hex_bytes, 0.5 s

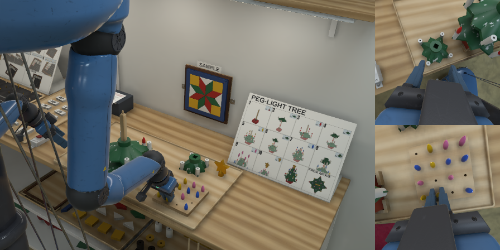R -29 950 1080, 22 91 35, 85 0 -53, 12. L -435 848 1264, 52 81 28, 47 0 -88, 62. Base. Camera 989, 2 52 85, 100 -4 0

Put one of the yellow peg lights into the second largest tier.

8B37E0668800800800FF8800800800800800800568800800800
